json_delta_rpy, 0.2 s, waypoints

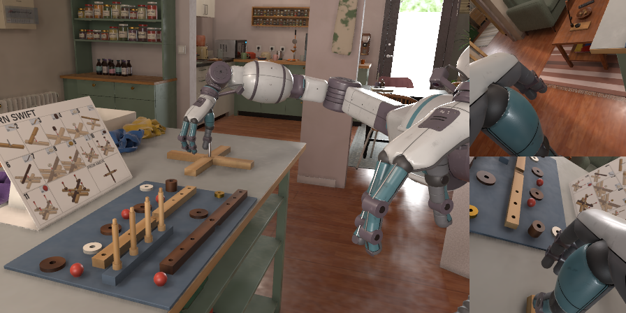R 518 -775 960, -1 -2 -100, 91 40 -2, 40, tips 21 28 153, 30 88 155, 6 88 154. L 585 138 1089, 0 0 -100, -100 0 0, 119, tips 21 14 152, 30 -130 154, 6 -130 154. Base. Camera 1025 495 1331, -43 -86 -28, -90 44 3

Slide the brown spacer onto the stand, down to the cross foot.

{"right": {"position": {"x": 85.3, "y": 68.2, "z": -1.6}, "rotation": {"roll": 0.8, "pitch": -0.2, "yaw": -13.0}, "thumb": {"thumb_x": 0.1, "thumb_y": -0.2, "thumb_z": 0.0}, "index": {"index_x": 0.2, "index_y": -0.6, "index_z": -0.5}, "middle": {"middle_x": 0.0, "middle_y": 0.1, "middle_z": 0.0}}, "left": {"position": {"x": 0.1, "y": -0.2, "z": -0.1}}, "base": {"forward": 0.3, "left": 0.1, "turn_left": 0.0}}
